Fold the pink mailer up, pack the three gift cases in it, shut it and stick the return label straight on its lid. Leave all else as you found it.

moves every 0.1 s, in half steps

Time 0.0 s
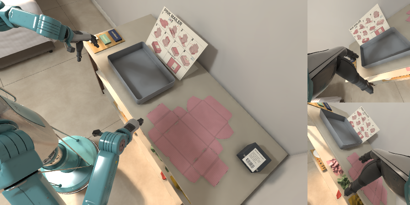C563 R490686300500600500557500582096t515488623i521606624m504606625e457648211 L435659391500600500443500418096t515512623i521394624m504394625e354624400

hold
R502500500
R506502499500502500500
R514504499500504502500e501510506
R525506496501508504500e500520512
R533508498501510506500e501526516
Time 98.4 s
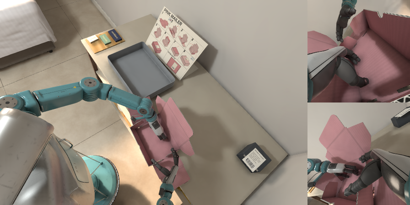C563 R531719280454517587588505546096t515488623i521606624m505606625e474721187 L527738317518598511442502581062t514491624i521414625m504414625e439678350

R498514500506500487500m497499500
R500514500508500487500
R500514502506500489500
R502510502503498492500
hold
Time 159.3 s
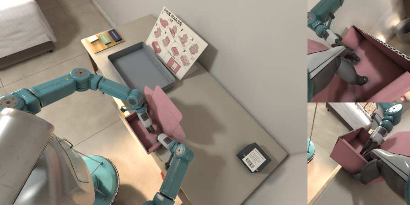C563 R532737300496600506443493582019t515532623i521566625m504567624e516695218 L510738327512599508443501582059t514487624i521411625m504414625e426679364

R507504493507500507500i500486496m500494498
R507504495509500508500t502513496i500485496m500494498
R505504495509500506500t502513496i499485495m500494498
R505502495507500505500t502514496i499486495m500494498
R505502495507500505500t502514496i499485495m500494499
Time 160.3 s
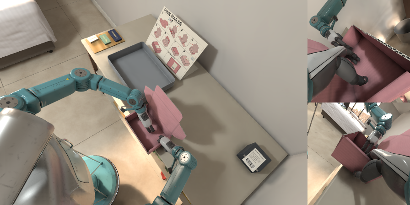C563 R533737298488598518444479580004t515541621i520559625m504560624e514697215 L510738327512599508443501582059t514487624i521411625m504414625e426679364

Rt503518492i500479491
Ri499480491m501491496
Rt502519492
hold
hold
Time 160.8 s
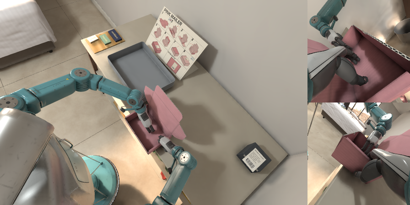C563 R532737298488598517444479580004t514540622i517558624m504559624e514697215 L510738327513599508443501582059t514487624i521411625m504414625e426679364

R506502499
hold
R506502501491502494500t504517493
R506502503482502489500
R505502505479500484500
R507502505479500484500 L495518507t502500500i500503500m500504500
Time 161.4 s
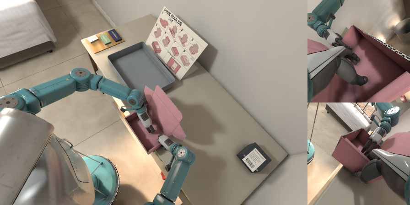C563 R532737298496600506442492581004t515540622i517558624m504559623e516695217 L510738327513599508443501582059t514486624i521411625m504414625e426679364

R507504505482502487500t503517493i503482492 L496494509t502495500i500507500m500506500e499486508
R508506503486502489500 L497466508500498502500t502488499i500511500m500508499
R504508501489502492500 L498444498495490495500t501486498i500511500
R500512498i500484494 L494442489490482490500t500506500i501501500m500498500
R500516498496500499500 L489448482486476487500
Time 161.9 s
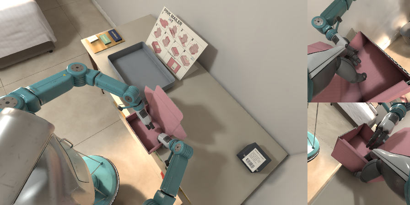C563 R533737299503600497443504582004t515538623i520556624m505557623e517693220 L509728327515599505437505578040t516476623i520421625m504422624e423674368

R500518498 L489460482488478488500
L496480489493488493500
R502502500500500500500 L505510505501504504500
hold
L504508503502504502500
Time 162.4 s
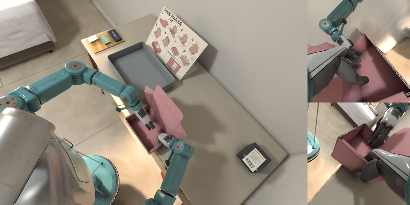C563 R533737299502600497443503582004t515538623i519556624m505557623e517693220 L509725325517598503432510573055t515488624i521418625m504418625e420674370

hold
hold
R500518498498500500500 L496488491495490495500
R499528496496500497500 L491474480490480490500
R499530494 L488466475488478486500
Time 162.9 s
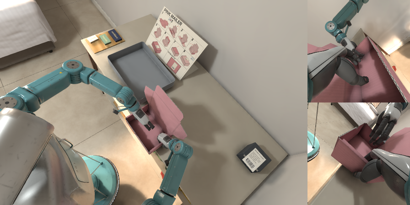C563 R533737299504600497443504582004t515537623i519555624m505557622e517693220 L507721322522597500427517566055t515488624i521418625m504418625e417673371

Rt503523490i501486494m500496499 L491468474488476486500
L493472460488472488500
L494478444488468488500
L497484428488466488500
L502490421490464488500
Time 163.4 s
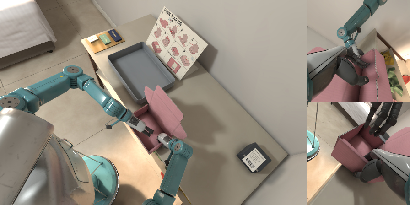C563 R533737299504600497443504582004t515538623i521556624m505557623e517693220 L505715308534594498415532542055t515488624i521418625m504418625e415682370

L505494416492462488500
L505498420492464490500
L507518442495474493500
L510538469499486496500
L508532489500494498500
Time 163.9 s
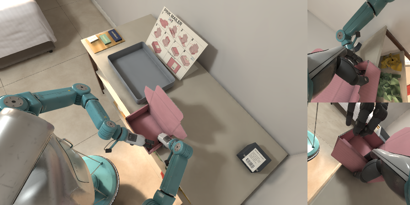C563 R533737299504600497443504582004t515538623i521556624m505557623e517693220 L507718293540592502410539520056t515488624i521418625m504418625e421698354

hold
L502504500
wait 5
L504502501
hold
hold
hold
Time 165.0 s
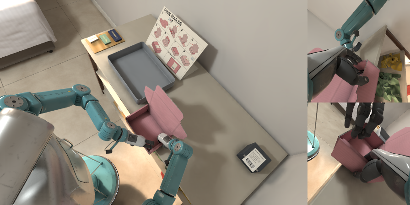C563 R533737299504600497443504582004t515538623i521556624m505557623e517693220 L507719293540592503410539520056t515488624i521418625m504418625e421699353

L514506503498498500500
L524510504
L526514505498496500500
L520516504
L512520502
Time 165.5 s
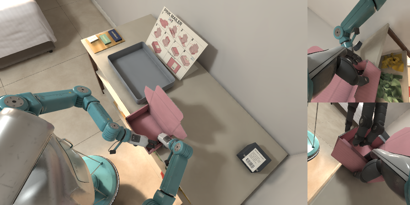C563 R533737299504600497443504582004t515538623i521556624m505557623e517693220 L511721294540591502410539517057t516489624i521418625m504418625e422700351

L508522503
L508520503e500500502
L507522505t498499500
L505522505i500501500
L505522505t498498500
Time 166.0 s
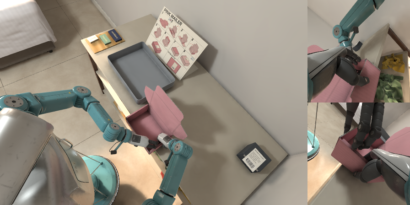C563 R533737299504600497443504582004t515538623i521556624m505557623e517693220 L512723294542591502411541517058t516490624i521416625m504418625e421700351

Li500502501
Lt498497501i500503501
hold
hold
Li500504500
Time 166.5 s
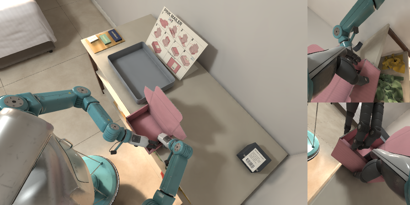C563 R533737299504600497443504582004t515538623i521556624m505557623e517693220 L512723293543590501411542517058t515489625i521416625m504418625e421701351

hold
R499526496t503524489 L503512505t498497499i500505500
R499522496 L500496502
R499518496 L496474501i500505501
R500514498498500500500 L492450501501502504500
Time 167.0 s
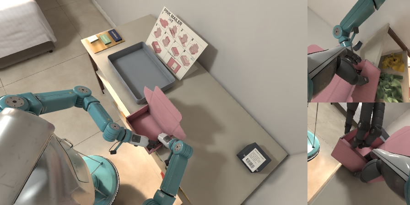C563 R533737299503600497443505582004t515538622i521556624m505557623e517693220 L511721294541591502410540517054t514488624i521420625m504418625e422700351

R498510498500500500500 L491448515503508507500t499503500i500496500m500496500
R498506500 L491470539506520509500t500505500i500494500
R495506505500500500500i499484493m500495498 L493490562508528512500t501506500i500494499
R490504510 L493500572510532514500
R483504515 L492502574509534516500t501502500
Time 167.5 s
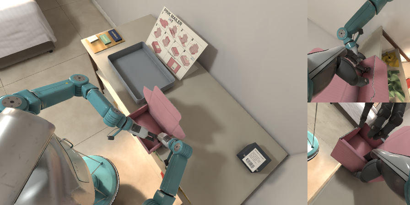C563 R533737300504600498443504582004t516538623i522556624m505557623e517694220 L509714304534594501412531536063t514492624i521415625m504414625e420687364

R481504517 L492504576509534516500i500499500
R480504519 L494510574509534516500e483432539
R482504519 L497518571510534514500e491444527
R485504516 L500526565512532514500
L501540561514532513500
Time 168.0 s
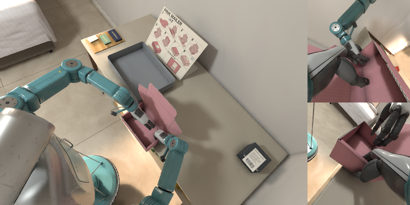C563 R529737304504600497443504582004t516538623i523556624m505558623e516694223 L507718324521598502424515563064t515493624i521414625m504414625e416672373

L504548554514532511500
L507552550515530509500
L512552547515524507500
L516548544512516502500
L521544540511508498500
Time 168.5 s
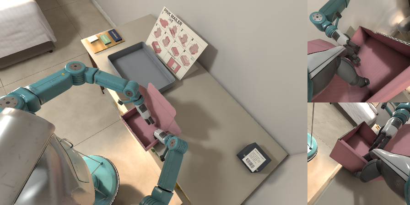C563 R528737304504600498443504582004t516538623i523556624m505558623e516694223 L509729336516598509439502580064t515493624i521414625m504414625e421675369

L524542537509502494500
L519534528
L510516514503500496500
hold
hold
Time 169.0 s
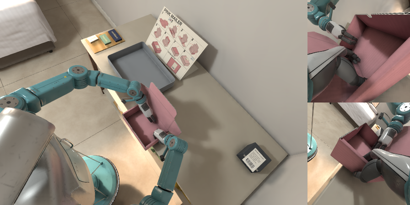C563 R528737305504600498443504582004t516538623i523556624m505557623e516694223 L513737343520597514442500581065t515493624i521414625m504413625e422678367

hold
Lm500501501 B503500500
B513500499
B528500497
Lm499501500 B541501496
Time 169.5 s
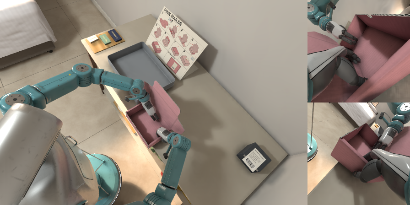C563 R535737309504600498444504583004t516538623i523556624m505557623e520695226 L520736347520597514442500581065t515493624i521414625m505413626e427678370

B551501496
B557501495
B559501495
B556501495
B550500496
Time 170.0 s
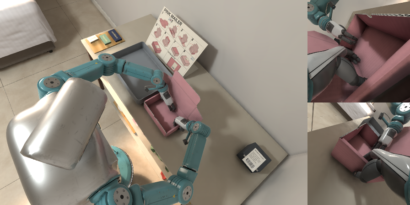C563 R560737325504600498445504584004t517538623i523556624m505557623e544694242 L546737364520597513443500582065t515493624i521414625m504414626e454678388

B542500496
B530500497
Lm499501499 B515501499
hold
hold
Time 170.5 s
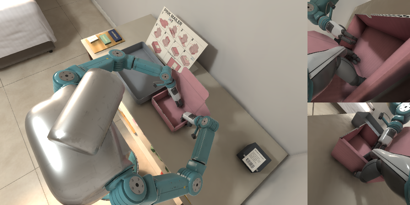C563 R570737331504600497446504584004t517538623i523556624m505557623e555694250 L556737370520597513444500583064t515493624i521414625m504414625e466678397

Lm500499500
hold
hold
hold
R500500500502500502500t501513496i498492497m500497499 L501496482502492513500t500498500i500502500m501500500
R500498498t499500500i500499500m500499500 L501492464503484527500t501491500i500506500m501503500
